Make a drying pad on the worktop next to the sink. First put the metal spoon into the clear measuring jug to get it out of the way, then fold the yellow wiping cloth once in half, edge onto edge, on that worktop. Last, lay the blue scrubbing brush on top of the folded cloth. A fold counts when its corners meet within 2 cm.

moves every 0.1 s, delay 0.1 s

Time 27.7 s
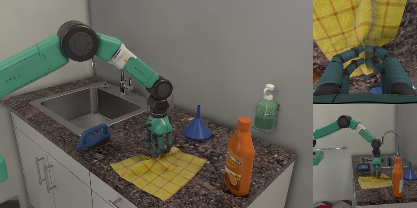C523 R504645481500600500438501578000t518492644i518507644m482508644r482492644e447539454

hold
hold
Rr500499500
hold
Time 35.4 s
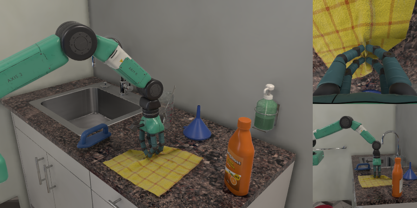C523 R498647488503600497437504577000t518494648i518509648m482509648r482494649e444539460

R500487491503504503500t501536474
R500493495i500452461m500451460r500549458
R500497498
hold
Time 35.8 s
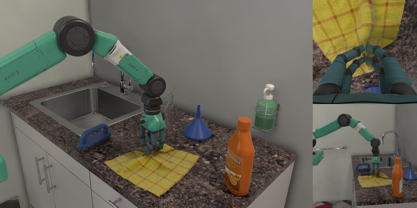C523 R498644485500600500439500580000t518494648i518509648m482509648r482494648e444536457

hold
hold
R500501500t500535475i500452462m500452461r500549459
R500502500t500526483i500462474m500462473r500538472
R502502499500501500500t500506494i500485491m500485490r500513490
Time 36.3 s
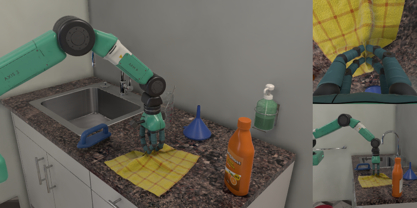C523 R498644485500600500439500580000t518494648i518509648m482509648r482494649e444536457

R505502496501502500500t500492499i500504498m500504498r500493498
R512501491502504501500t500490499i500508499m500507499r500490499
R520501487502505502500t501490500i500510500m500509500r500489500
R526501484503507502500t500495500i500506500m500506500r500493500
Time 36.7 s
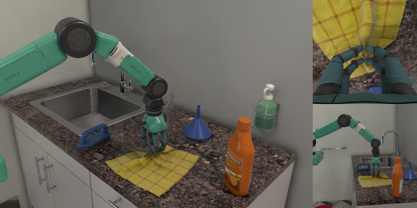C523 R501644483499600502443498582012t518486646i518513646m482513646r482487646e447539454

R526502483504507502500t500500501i500502500m500502500r500498500
R521505485504506502500t500501500
R514510490503505502500t500501500r500501500
R508514494502504501500i500499501
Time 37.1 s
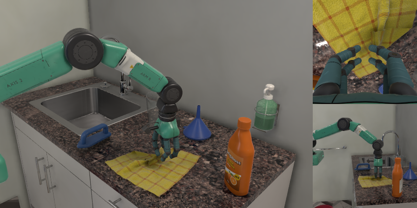C523 R511646477496600507451492587017t518484647i518517646m482517646r482483646e453546449

R504515497502502501500
R503515498502502501500
R503515497
R506510494501501500500
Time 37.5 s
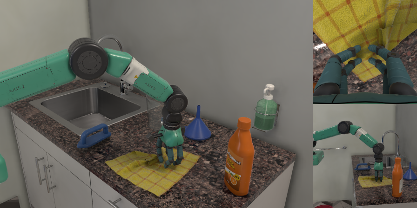C523 R513652475495599510454489588016t518484646i518516647m482517646r482484646e455552448

R509504491
R511501489
R512501488
R512501488
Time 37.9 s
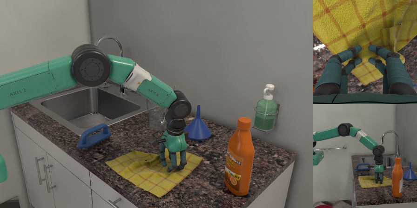C523 R516654472495599511455488588015t518485646i518516647m482517646r482484646e457555445

R512501488t500498501
R511501489
R510501491
R506501494
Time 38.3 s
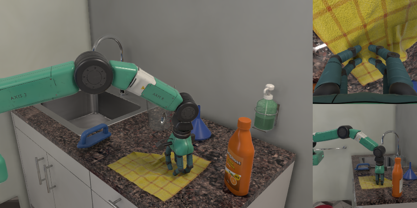C523 R521654467495599511455488588015t518485646i518516647m482517646r482484646e459559442

hold
Rt500497502
hold
R500500501t500490501i500506499m500506500r500494500
R500494501500502500500t500482500i500512499m500511500r500488500
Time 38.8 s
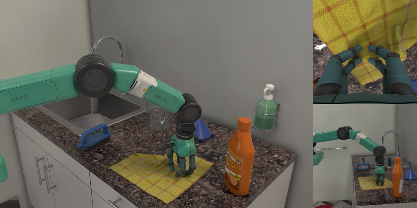C523 R522654466495599511455488588015t518485647i518516647m482517646r482484646e459560441

R500487501500505500500t500481500i500511500
R497483502500508500500t500491499
R494484504500510501500t500501499m500503500
R493489505499512501500t500505500
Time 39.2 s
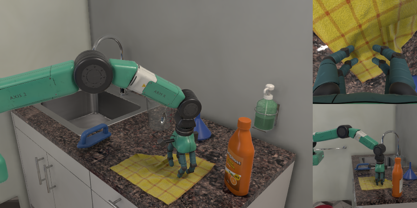C523 R521649466495599511462488592044t518467646i518527647m482527646r482473646e458554442

R493495505497515502500
R492497506497517502500
R490499507497518502500t500501500
R489499507497518502500
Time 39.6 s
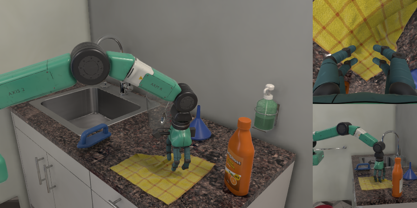C523 R518646469495600509484491598040t518472647i518528647m482528646r482472646e456550444

R489500508496518501500
R489500508496518501500
R489500508497518501500
R489500507497518501500
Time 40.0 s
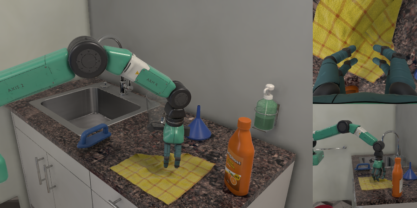C523 R513646472495600505511496599040t518472647i518528647m482528646r482472646e453547447

R489500507497519501500
R488500508497519501500
R488500508497518500500
R489500508497518500500
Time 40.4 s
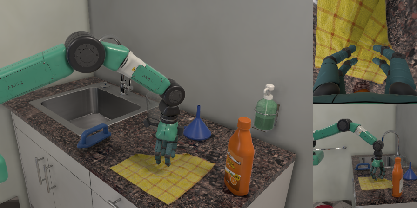C523 R509646475495600502537500593040t518472647i518528647m482528646r482472646e451544451

R489500507497518500500
R489501507496519500500
R490502507496518500500
R492502506497516500500
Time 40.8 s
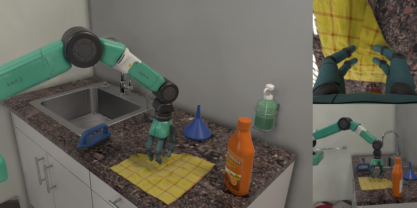C523 R504646478495600498561505579040t518472647i518528647m482528646r482472646e449543454

R493503504498514499500
R495505503499509499500
R496506503499505500500
R497509502
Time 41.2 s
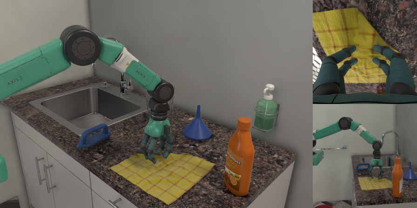C523 R501648480496600496573506568040t518472647i518528647m482528646r482472646e448543456

R498512502
R498512501
R499511501
R500507500
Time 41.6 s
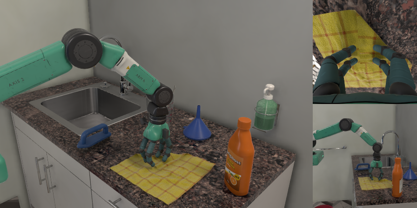C523 R501653480495600495574507567040t518472647i518528647m482528646r482472646e449546457

hold
hold
Ri500501500
Rt500506500i500494500m500495500r500505500
R501501501t500512500i500488500m500489500r500511500
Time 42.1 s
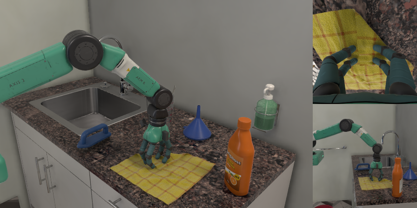C523 R501654480495600496574507567037t518473647i518526646m482527646r482473646e449546457

R502501502t500511500m500489500r500511500
R503501502t500508498i500488497m500488497r500512497
R503500502499500501500t500502500i500497500m500497500r500503500
R502500502t500509497i500488496m500488496r500512496
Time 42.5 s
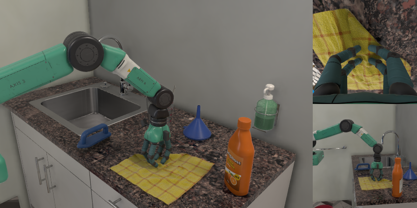C523 R502654481494600495574507567013t518485646i518513645m482515645r482486645e450548457

R502500503499500501500t500518492i500476488m500476489r500524489
R502500503499500502500t500503499i500495499m500495499r500505499
R503500503498500502500t500492504i500511505m500508504r500491504
R503500502m500510504r500490504
